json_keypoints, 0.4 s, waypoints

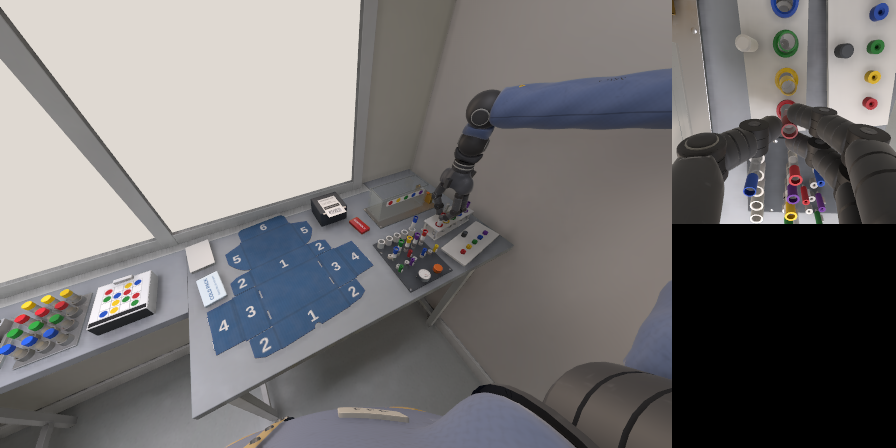R 691 -496 112, -3 2 -100, -95 -32 3, 2, tips 0 -13 177, 15 12 178, -15 13 179. Base. Camera 137 -21 668, 70 -10 -71, -14 -99 -1
{"arm": {"points": [695.1, -498.5, 232.3, 701.7, -492.8, 112.1, 680.4, -500.1, 112.7], "thumb": [0.0, -12.6, 177.0], "index": [15.2, 12.1, 178.3], "middle": [-15.2, 12.5, 178.6]}, "base": [0.0, 0.0, 0.000]}

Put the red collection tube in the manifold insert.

{"arm": {"points": [694.8, -498.5, 220.3, 700.5, -493.2, 100.1, 681.6, -499.7, 100.6], "thumb": [0.0, -10.6, 176.5], "index": [15.2, 9.8, 177.6], "middle": [-15.2, 10.4, 178.1]}, "base": [0.0, 0.1, 0.000]}
